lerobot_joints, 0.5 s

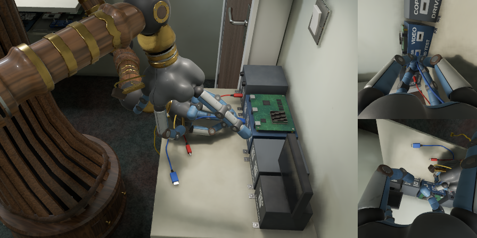R joints 49 83 -88 114 73 -85 -13, 694 -182 175, 26 6 -96, 21 97 12, 28, tips 0 -24 163, 144 0 159, 0 24 162, -145 0 158. L joints 17 25 -72 98 -47 -81 124, 769 -1 58, 92 28 -27, 7 -80 -59, 0, tips 0 11 179, 12 0 180, 0 -9 180, -8 0 180. Torso joints 338. Camera 834 -668 679, -23 69 -69, 95 31 0
{"right_j1.pos": 49.3, "right_j2.pos": 83.4, "right_j3.pos": -87.6, "right_j4.pos": 114.0, "right_j5.pos": 72.8, "right_j6.pos": -85.0, "right_j7.pos": -12.7, "right_grip.pos": 14, "right_thumb_x.pos": 0.0, "right_thumb_y.pos": -24.1, "right_thumb_z.pos": 162.6, "right_index_x.pos": 144.0, "right_index_y.pos": 0.1, "right_index_z.pos": 159.4, "right_middle_x.pos": 0.3, "right_middle_y.pos": 23.5, "right_middle_z.pos": 162.4, "right_ring_x.pos": -145.5, "right_ring_y.pos": 0.0, "right_ring_z.pos": 158.0, "left_j1.pos": 17.3, "left_j2.pos": 24.9, "left_j3.pos": -71.7, "left_j4.pos": 97.9, "left_j5.pos": -46.8, "left_j6.pos": -81.3, "left_j7.pos": 123.8, "left_grip.pos": 0, "left_thumb_x.pos": 0.0, "left_thumb_y.pos": 11.1, "left_thumb_z.pos": 178.9, "left_index_x.pos": 12.5, "left_index_y.pos": 0.2, "left_index_z.pos": 179.9, "left_middle_x.pos": 0.1, "left_middle_y.pos": -8.6, "left_middle_z.pos": 179.8, "left_ring_x.pos": -8.3, "left_ring_y.pos": 0.2, "left_ring_z.pos": 179.6, "t1.pos": 338.5}

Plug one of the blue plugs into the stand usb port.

{"right_j1.pos": 49.2, "right_j2.pos": 83.3, "right_j3.pos": -87.7, "right_j4.pos": 113.8, "right_j5.pos": 72.8, "right_j6.pos": -85.0, "right_j7.pos": -12.9, "right_grip.pos": 14, "right_thumb_x.pos": 0.0, "right_thumb_y.pos": -23.7, "right_thumb_z.pos": 162.1, "right_index_x.pos": 146.3, "right_index_y.pos": 0.1, "right_index_z.pos": 157.2, "right_middle_x.pos": 0.2, "right_middle_y.pos": 23.4, "right_middle_z.pos": 161.9, "right_ring_x.pos": -145.7, "right_ring_y.pos": 0.0, "right_ring_z.pos": 157.7, "left_j1.pos": 16.8, "left_j2.pos": 24.4, "left_j3.pos": -70.6, "left_j4.pos": 95.9, "left_j5.pos": -46.9, "left_j6.pos": -79.8, "left_j7.pos": 127.7, "left_grip.pos": 0, "left_thumb_x.pos": 0.0, "left_thumb_y.pos": -0.3, "left_thumb_z.pos": 172.4, "left_index_x.pos": -5.8, "left_index_y.pos": 0.0, "left_index_z.pos": 169.1, "left_middle_x.pos": 0.3, "left_middle_y.pos": 9.5, "left_middle_z.pos": 169.0, "left_ring_x.pos": 8.6, "left_ring_y.pos": 0.3, "left_ring_z.pos": 168.7, "t1.pos": 338.3}
